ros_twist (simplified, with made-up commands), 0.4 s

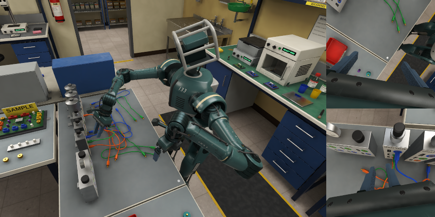R 590 -22 171, 49 17 -86, 35 -94 1, 27. L 332 316 292, 9 -24 -97, -93 -36 1, 110. Base. Camera 573 781 940, -34 -71 -62, -91 41 3

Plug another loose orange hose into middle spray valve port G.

right_twist: {linear: {x: -0.055, y: 0.121, z: -0.068}, angular: {x: -0.02, y: 0.03, z: 1.28}}
right_gripper: {position: 0.027}
left_twist: {linear: {x: 0.000, y: 0.000, z: 0.000}, angular: {x: 0.00, y: 0.00, z: 0.00}}
left_gripper: {position: 0.110}
cmd_vel: {linear: {x: 0.000, y: 0.000}, angular: {z: 0.000}}
